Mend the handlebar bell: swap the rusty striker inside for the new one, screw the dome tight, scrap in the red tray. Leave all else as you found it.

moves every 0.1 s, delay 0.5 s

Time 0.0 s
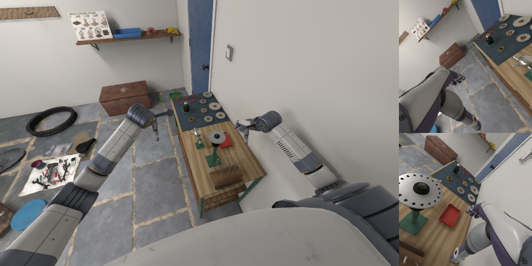C550 R559642369500600500469500595096t515488623i521606624m504606625r487607622l472604602e610610277 L446628364500600500531500405096t515512623i521394624m504394625r487393622l472396602e410605274 E482550

hold
Rm500498500
Ri498500500m500481499r500489501l500498501
Ri496500500m500456485r500458494l502476507
Ri495500500m502444462r502436467l506446496
Rm502457456r503447447l507438468
Ri498500500m502481467r502475452l504461454
Rm501495486l501487464
Rm500498493l501500485
Rt500501500i499499500m500500495r500500498l501500494
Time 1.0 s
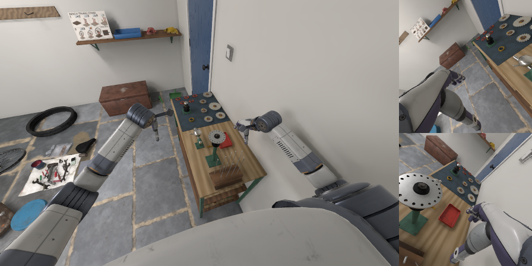C550 R559642369500600500469500595087t515488623i518605624m504574618r487579621l473591608e610610277 L446628364500600500531500405096t515512623i521394624m504394625r487393622l472396602e410605274 E482550

R500500501500501500500t500505501i499496501l501500496
R501500503500504500500t500505501
R502501507500508500500t500507502i500494502
R503501512501512500500t500512502i500488502m500500498r500501498l500500498
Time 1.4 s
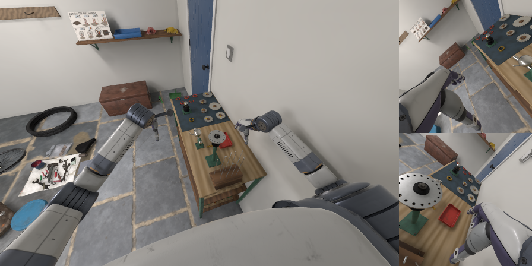C550 R559642369500600500469500595071t515488623i516605624m506544579r490540568l478539564e610610277 L446628364500600500531500405096t515512623i521394624m504394625r487393622l472396602e410605274 E482550

R504501515501516500500t500506501i500494501m500499500r500501499l500500499
R506502517501519500500t500511501i500490501m500500498r500501498l500501498
R508502518501521501500t500516501i501485501m500500497r500500497l501500497
R511500517501521500500t500494499i500506499m500500501r500500501l501500501
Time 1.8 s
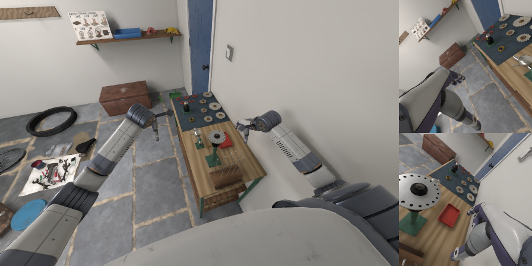C550 R559642369500600500473500596065t515492624i515602625m506544574r490540567l479539560e609610277 L446628364500600500531500405096t515512623i521394624m504394625r487393622l472396602e410605274 E482550

R516499516501520500500l500500502
R520499516501520500500r500500502l500500502
R521500515501520500500r500500501l500500501
R519499513501518499500
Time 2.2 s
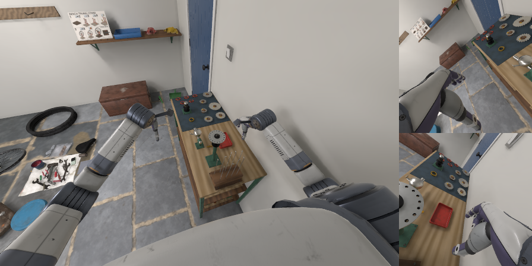C550 R561643376500600501496499600049t515503626i515591627m506544573r490541565l478539558e604614280 L446628364500600500531500405096t515512623i521394624m504394625r487393622l472396602e410605274 E482550

R516499510501514499500
R511499507501510499500
R506500504
R502500502500502500500
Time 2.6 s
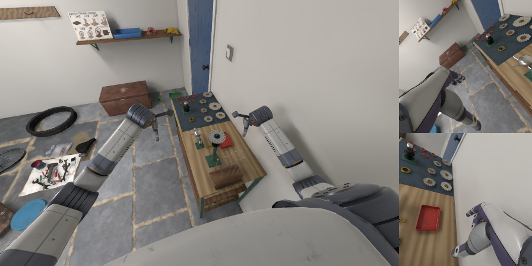C550 R568643382499600502524498597059t515496625i515598626m506543574r490540566l478539559e598617284 L446628364500600500531500405096t515512623i521394624m504394625r487393622l472396602e410605274 E482550

R500500500
hold
hold
B500500501
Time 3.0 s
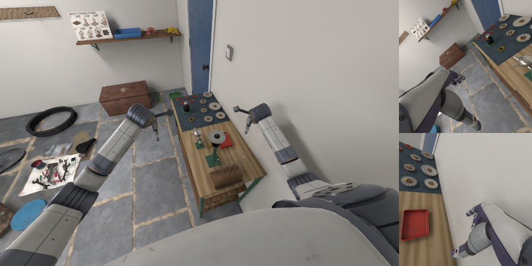C550 R574643386501600504541497591060t515495625i515598626m506543574r490540566l479539560e594618287 L446628364500600500531500405096t515512623i521394624m504394625r487393622l472396602e410605274 E482550

B500501506
B500502515
B500503525
B500504535
B500505544
B501506552
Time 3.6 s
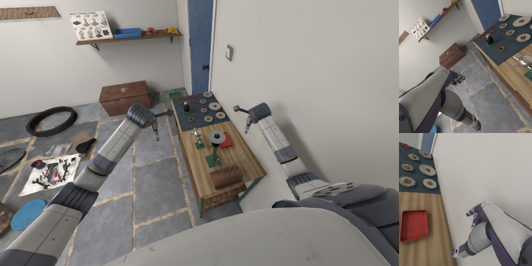C550 R574643386500600503542497591060t515495625i515598626m506543574r490540566l479539560e594618288 L446628364500600500531500405096t515512623i521394624m504394625r487393622l472396602e410605274 E482550

B501508559
B501509566
B502509571
B502509576
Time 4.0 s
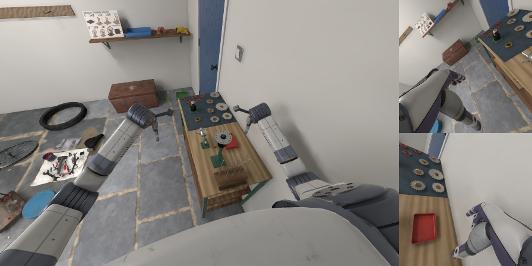C550 R574643386500600503542497591060t515495625i515598626m506543574r490540566l479539560e593618287 L445628364500600500531500405096t515512623i521394624m504394625r487393622l472396602e409605274 E482550

B503510578
B504510580
B504510580
B505509579
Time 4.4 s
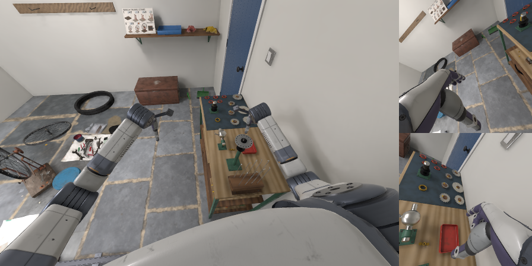C550 R574643386501600503542497591060t515495625i515598626m506543574r490540566l479539560e593618287 L446628364500600500531500405096t515512623i521394624m504394625r487393622l472396602e409605273 E482550

B506508578
B505508575
B505507569
B505506562
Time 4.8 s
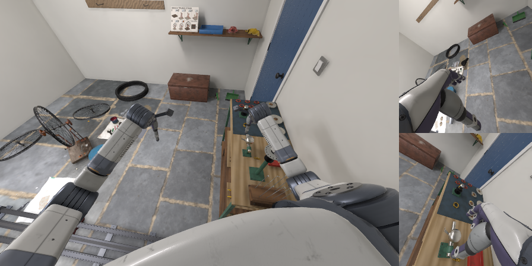C550 R574643386501600503542497591060t515495625i515598626m506543574r490540566l479539560e594618288 L446628364500600500531500405096t515512623i521394624m504394625r487393622l472396602e410605274 E482550

B505505556
B505504547
B504503539
B503502530
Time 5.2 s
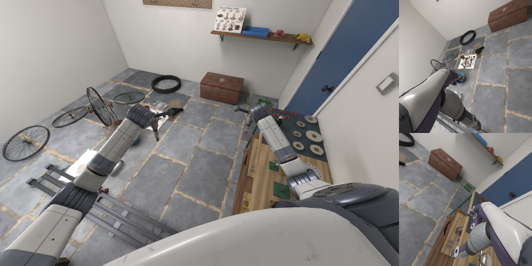C550 R574643386501600503542497591060t515495625i515598626m506543574r490540566l479539560e594618287 L446628364500600500531500405096t515512623i521394624m504394625r487393622l472396602e410605273 E482550

B501502521
B500501511
hold
hold
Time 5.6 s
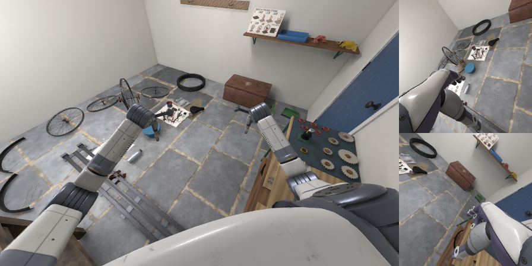C550 R574643386501600503542497591060t515495625i515598626m506543574r490540566l479539560e594618288 L446628364500600500531500405096t515512623i521394624m504394625r487393622l472396602e410605274 E482550

hold
hold
hold
hold
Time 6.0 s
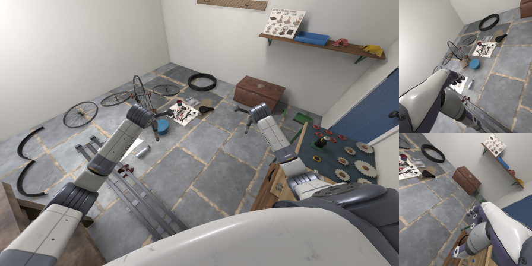C550 R574643386501600503542497591060t515495625i515598626m506543574r490540566l479539560e594618288 L446628364500600500531500405096t515512623i521394624m504394625r487393622l472396602e410605274 E482550

hold
hold
hold
E490500
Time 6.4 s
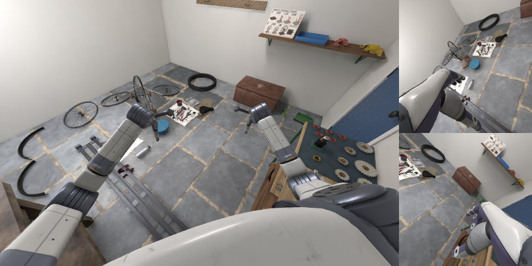C550 R574643386500600503542497591060t515495625i515598626m506543574r490540566l479539560e593618287 L446628364500600500531500405096t515512623i521394624m504394625r487393622l472396602e409605273 E482550

E465499
E431498
E400497
E381496
